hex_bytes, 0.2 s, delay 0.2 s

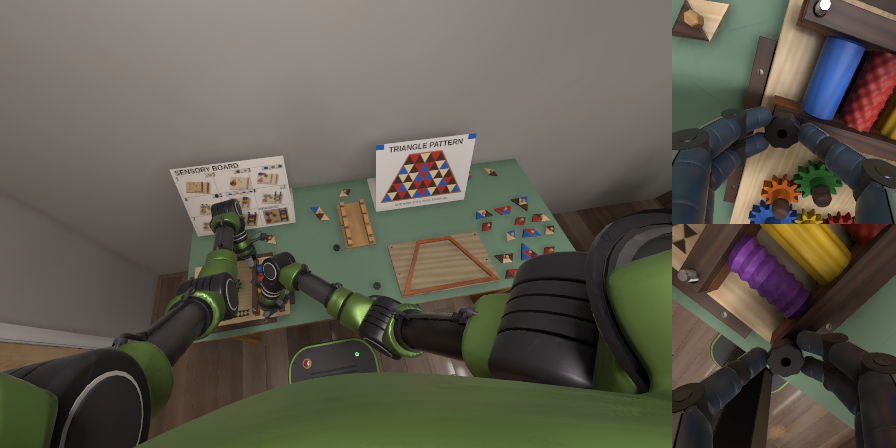R -199 940 198, 0 100 1, 55 -1 84, 23, tips 0 -21 145, 12 19 146, -12 19 146. L -316 937 371, 1 100 1, 36 0 -93, 21, tips 0 19 145, 12 -18 146, -12 -19 146. Base. Camera 1024, 0 88 48, 100 0 0

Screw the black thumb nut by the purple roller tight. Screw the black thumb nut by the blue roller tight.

8007FD7F780A7F0C3DF5C80082F7EE8007D27F08007E97FA7F98017FA7EC8033BCCC28008158008007E28008007EE800800800800
